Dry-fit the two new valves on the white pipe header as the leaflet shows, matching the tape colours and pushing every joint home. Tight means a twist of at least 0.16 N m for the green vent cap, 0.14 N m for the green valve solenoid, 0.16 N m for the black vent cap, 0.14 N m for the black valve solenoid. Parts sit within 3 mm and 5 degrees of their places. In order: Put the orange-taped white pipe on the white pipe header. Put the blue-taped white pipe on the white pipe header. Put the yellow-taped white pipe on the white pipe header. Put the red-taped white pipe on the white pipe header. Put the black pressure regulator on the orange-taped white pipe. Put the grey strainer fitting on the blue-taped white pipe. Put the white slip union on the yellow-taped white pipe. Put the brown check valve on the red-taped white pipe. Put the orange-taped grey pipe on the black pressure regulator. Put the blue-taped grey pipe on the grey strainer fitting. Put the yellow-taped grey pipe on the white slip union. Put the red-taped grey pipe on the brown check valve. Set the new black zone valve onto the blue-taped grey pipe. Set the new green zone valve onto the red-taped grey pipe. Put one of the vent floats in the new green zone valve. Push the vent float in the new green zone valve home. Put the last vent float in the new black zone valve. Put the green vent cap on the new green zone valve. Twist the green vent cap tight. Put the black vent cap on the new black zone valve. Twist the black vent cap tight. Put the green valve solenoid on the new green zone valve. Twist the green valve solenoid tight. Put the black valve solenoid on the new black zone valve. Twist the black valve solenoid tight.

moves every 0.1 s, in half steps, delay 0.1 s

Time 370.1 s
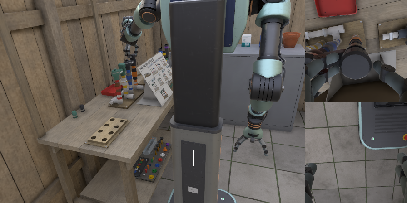C526 R609692481500600500407500536126t500425646i512574647m488574647e588579427 L450596653501600500548500588055t500537645i512464646m488465646e459550575

L501496498499464502500
hold
hold
hold
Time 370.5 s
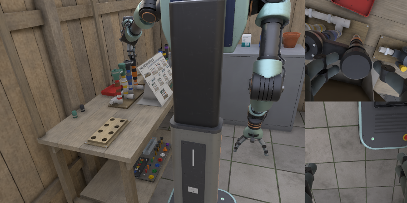C526 R609692481500600500407500536126t500425646i512574647m488574647e588579427 L450596653500600499514501599055t500537645i512464646m488465646e459549576

hold
L501496496
L500496493
L500496493
hold
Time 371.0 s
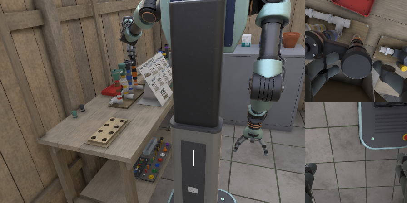C526 R609692481500600500407500536126t500425646i512574647m488574647e588579427 L450596653500600499515501599055t500537645i512464646m488465646e459549575

L501496496
hold
Lt500497500i500503500m500503500
Lt500495500i500505500m500505500
L501496498502502501500
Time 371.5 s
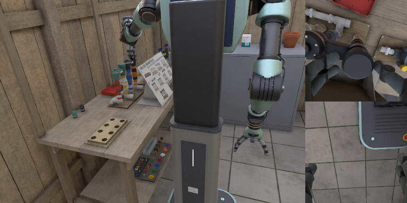C526 R609692481500600500407500536126t500425646i512574647m488574647e588579427 L450596653500600499515501599053t500536645i512465646m488466646e459550575

L501496498502506501500t500501500i500504500m500505500
L502496497500512500500i500504500m500505500
L502498497500528500500t500502500i500504500
L502498497501548498500i500504500m500504500
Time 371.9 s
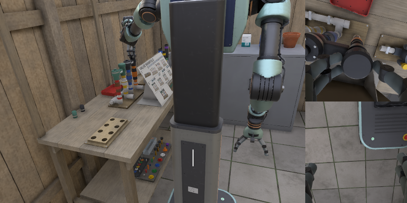C526 R609692481500600500407500536126t500425646i512574647m488574647e588579427 L450596653500600500521501598048t500536645i512470646m488471646e459550575

L502500497501578498500i500499500m500504500
L501502498500604500500m500504500
L502504497500616500500t500496500i500503500
L502502497500620500500t500481496i500515497m500513497
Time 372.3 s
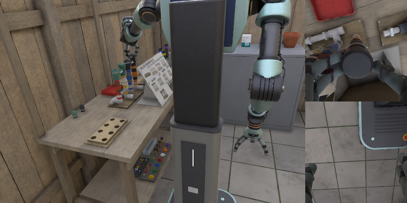C526 R609692481500600500407500536126t500425646i512574647m488574647e588579427 L450597653500600499574500568047t500536645i512469646m488475646e459550575

L502502497500618500500t500468489i500526493m500523492
L504502498500620500500t500465485i500530490m500527489
L504500498501618498500t500465485i500532489m500529489
L504500498501618498500m500529488
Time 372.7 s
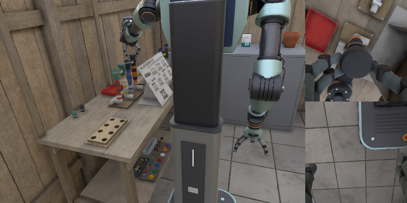C526 R609692481500600500407500536126t500425646i512574647m488574647e588579427 L450597652499600499599501488039t500530644i512471646m488476646e459550574

L506500499501618498500
L507500498498618499500
L508500496498618499500
L508500496498618499500
